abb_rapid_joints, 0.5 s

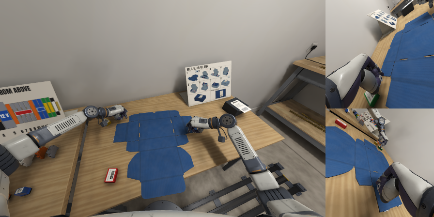R joints 14 31 -11 100 79 -72 -55, 504 -165 45, 12 30 -95, 32 89 33, 0, tips 21 44 80, 17 48 125, 6 44 74, -10 40 66, -22 39 60. L joints 52 57 -70 84 112 -26 -49, 618 256 45, 23 -24 -94, -65 68 -33, 0, tips 21 -44 81, 18 -48 125, 6 -43 75, -10 -40 66, -22 -39 59. Torso joints 682. Base. Head 0 45. Camera 131 0 616, 71 0 -71, 0 -100 0
T_ROB_R: MoveAbsJ [13.7,30.7,-11.3,100.3,78.7,-72.1,-55.4], vmax, fine, tool0;
T_ROB_R: g_MoveTo 0.0;
T_ROB_R: Set_thumb [21.1,44.4,80.4];
T_ROB_R: Set_index [17.1,48.3,124.7];
T_ROB_R: Set_middle [6.0,43.5,74.3];
T_ROB_R: Set_ring [-10.3,39.9,66.5];
T_ROB_R: Set_little [-22.3,38.7,59.7];
T_ROB_L: MoveAbsJ [51.8,57.2,-70.5,84.2,111.8,-26.1,-49.2], vmax, fine, tool0;
T_ROB_L: g_MoveTo 0.0;
T_ROB_L: Set_thumb [21.0,-44.3,80.5];
T_ROB_L: Set_index [17.5,-48.1,124.7];
T_ROB_L: Set_middle [6.0,-43.4,74.7];
T_ROB_L: Set_ring [-9.7,-40.2,66.4];
T_ROB_L: Set_little [-22.0,-38.7,59.5];
Set_torso [682.1];
Set_base [0.0,0.0,0.0];
Set_head [-0.1,45.0];

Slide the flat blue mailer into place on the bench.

T_ROB_R: MoveAbsJ [12.2,29.0,-12.3,94.5,78.9,-69.5,-61.9], vmax, fine, tool0;
T_ROB_R: Set_thumb [21.0,44.3,80.5];
T_ROB_R: Set_index [16.7,47.6,124.4];
T_ROB_R: Set_middle [6.1,43.5,74.2];
T_ROB_R: Set_ring [-10.3,39.9,66.4];
T_ROB_R: Set_little [-21.7,38.9,60.2];
T_ROB_L: MoveAbsJ [46.4,52.7,-66.9,77.8,115.2,-26.7,-57.7], vmax, fine, tool0;
T_ROB_L: Set_thumb [20.7,-43.8,80.6];
T_ROB_L: Set_index [17.4,-48.6,124.9];
T_ROB_L: Set_ring [-9.5,-40.4,66.9];
T_ROB_L: Set_little [-22.0,-38.7,59.4];
Set_base [0.0,0.1,0.0];
